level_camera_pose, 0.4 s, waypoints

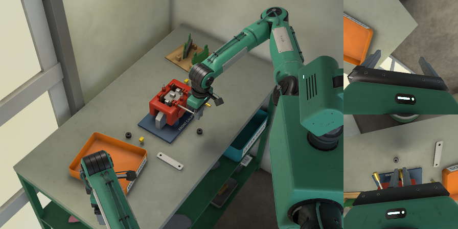R 105 1276 1141, 0 100 0, -58 0 -81, 12. L -207 1213 709, 0 100 0, -6 0 -100, 110. Base. Camera 1415, 0 74 67, 100 0 0
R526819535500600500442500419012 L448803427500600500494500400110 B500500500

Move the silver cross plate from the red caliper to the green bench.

R526819535500600500442500419028
